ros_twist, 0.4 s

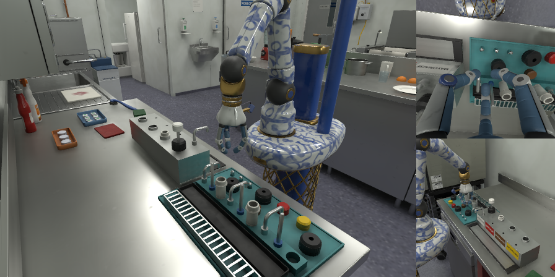R 407 33 1035, 0 -1 -100, 57 82 -1, 23, tips 0 -19 147, 17 10 147, -17 10 146. Base. Camera 993 511 1429, -64 -63 -43, -70 72 -1

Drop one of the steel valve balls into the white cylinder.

twist: {linear: {x: -0.035, y: 0.165, z: -0.140}, angular: {x: 0.00, y: 0.00, z: 0.05}}
gripper: {position: 0.023}
thumb: {thumb_x: 0.000, thumb_y: 0.000, thumb_z: 0.000}
index: {index_x: 0.000, index_y: 0.000, index_z: 0.000}
middle: {middle_x: 0.000, middle_y: 0.000, middle_z: 0.000}
cmd_vel: {linear: {x: 0.000, y: 0.000}, angular: {z: 0.000}}
